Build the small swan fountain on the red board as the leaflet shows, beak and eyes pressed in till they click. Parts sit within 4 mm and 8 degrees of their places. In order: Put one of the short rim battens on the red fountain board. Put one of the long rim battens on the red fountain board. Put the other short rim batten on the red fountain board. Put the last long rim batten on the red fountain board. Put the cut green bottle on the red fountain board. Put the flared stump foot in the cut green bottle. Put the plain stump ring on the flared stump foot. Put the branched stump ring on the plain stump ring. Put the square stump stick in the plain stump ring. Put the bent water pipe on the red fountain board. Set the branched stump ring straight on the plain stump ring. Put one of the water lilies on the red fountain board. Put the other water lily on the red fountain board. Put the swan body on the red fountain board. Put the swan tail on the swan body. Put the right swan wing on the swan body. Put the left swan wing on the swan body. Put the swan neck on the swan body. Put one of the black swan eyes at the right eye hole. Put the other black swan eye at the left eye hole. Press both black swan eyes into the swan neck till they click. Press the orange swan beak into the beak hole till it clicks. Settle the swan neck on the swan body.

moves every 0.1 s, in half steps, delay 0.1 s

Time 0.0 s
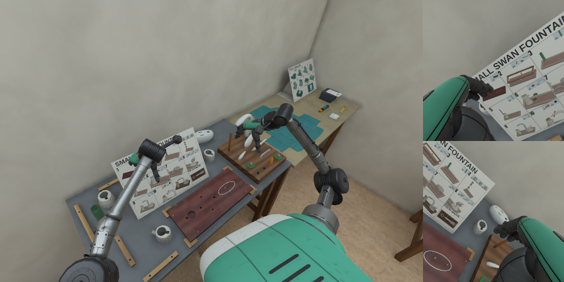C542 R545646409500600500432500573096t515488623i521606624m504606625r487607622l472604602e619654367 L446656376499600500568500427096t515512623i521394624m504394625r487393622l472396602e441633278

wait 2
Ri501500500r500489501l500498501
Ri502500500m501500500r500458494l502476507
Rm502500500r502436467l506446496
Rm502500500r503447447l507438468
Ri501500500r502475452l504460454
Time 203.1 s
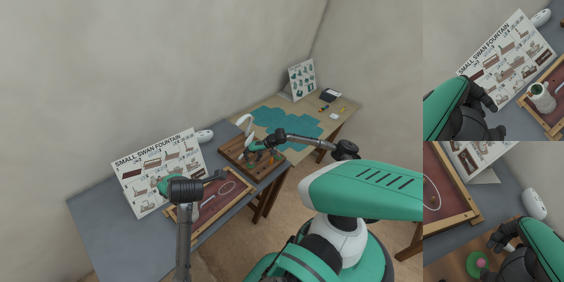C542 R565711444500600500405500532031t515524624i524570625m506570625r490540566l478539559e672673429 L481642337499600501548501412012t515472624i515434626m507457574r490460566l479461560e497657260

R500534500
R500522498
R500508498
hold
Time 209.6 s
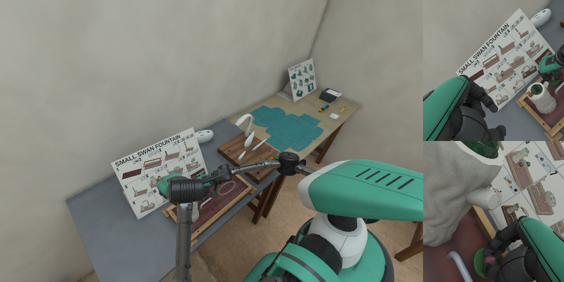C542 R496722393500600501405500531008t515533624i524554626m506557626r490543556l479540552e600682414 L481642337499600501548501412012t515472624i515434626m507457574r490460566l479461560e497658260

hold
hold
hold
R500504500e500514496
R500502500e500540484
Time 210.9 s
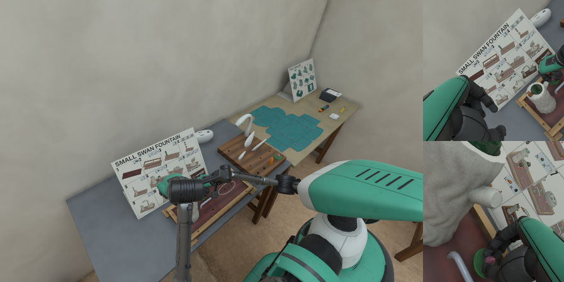C542 R496723393499600501405499530008t516533624i524554626m506557625r490543556l479540552e598705397 L481642337499600501548501412012t515472624i515434626m507457574r490460566l479461560e497658260

hold
hold
hold
Rt500505499i499498499m500498499l500499501
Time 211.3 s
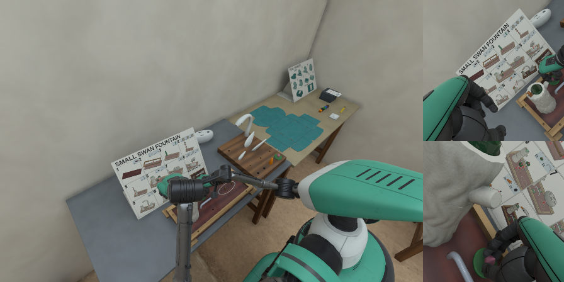C542 R496723393500600501405499531008t516533624i524554626m506557625r490543556l479540552e598706394 L481642337499600501548501412012t515472624i515434626m507457574r490460566l479461560e497658260

Rt500501500i500499500m500499500l500500501
Rt500499500i500501500m500501500l500501500e500494510
Rt500499500i500502500m500502500l500501500
Rt500498500i500503500m500503500
Rt500498500i500503500m500503500
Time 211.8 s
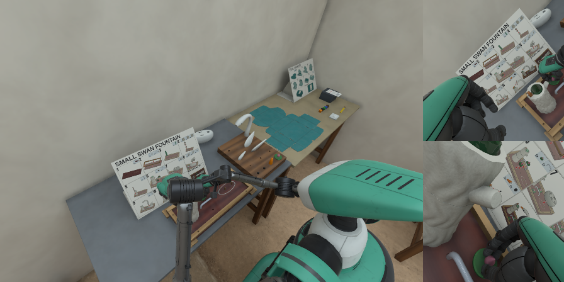C542 R496723393500600501405499531011t516530625i524555626m506558625r490543556l478540552e598706395 L481642337499600501548501412012t515472624i515434626m507457574r490460566l479461560e497658260

Rt500492500i500511500m500509500r500498503l501499502
Rt499488500i500514500m500511500r500499503l501498503
Rt499488499r500498507l501499505
Rt500495500i500506500r500499504
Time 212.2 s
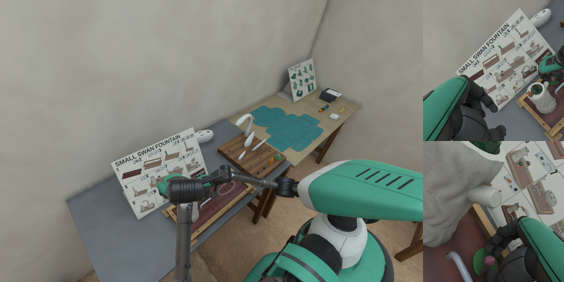C542 R496723393500600501405499531026t515524625i524565626m506566625r490542558l478539554e598706395 L481642337499600501548501412012t515472624i515434626m507457574r490460566l479461560e497658260

Rt500502500
Rt500505500r500500502l501500502
Rm500502500r500500502
R500498500r500500502l500500502e500494508
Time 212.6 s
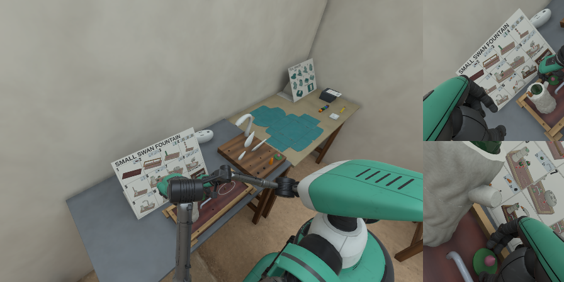C542 R496723393500600501405499531034t515521624i524571626m506569625r490541562l479539558e598706395 L481642337499600501548501412012t515472624i515434626m507457574r490460566l479461560e497658260

Rr500500502e500490514
hold
R500486500m500502501e498484518
R500462500r500499501e495462532
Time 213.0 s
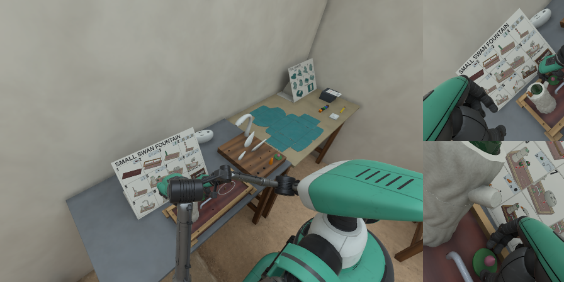C542 R496723393500600501405499531032t515523624i524571626m506570625r490541565l478539560e598705397 L481642337499600501548501412012t515472624i515434626m507457574r490460566l479461560e497658260

R504442502e493454532
R510432502m500499500e491462522
R526440513
R557460534
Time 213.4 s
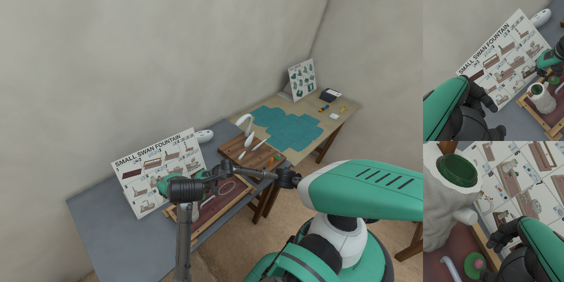C542 R496712394499600501405499531033t515523624i524571626m506571626r490540566l478539560e597697403 L481642337499600501548501412012t515472624i515434626m507457574r490460566l479461560e497658260

R581478550e564502558
R592492556e578502562
R594494558
R596496557
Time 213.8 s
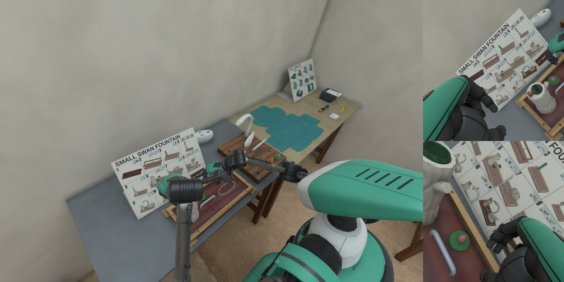C542 R512706403499600501405498532033t515523624i524571626m506570626r490540566l478539560e609697414 L481642337500600501548501412012t515472624i515434626m507457574r490460566l479461560e497658260

R594498558498498496500
R594498558
R594496558
R596496557
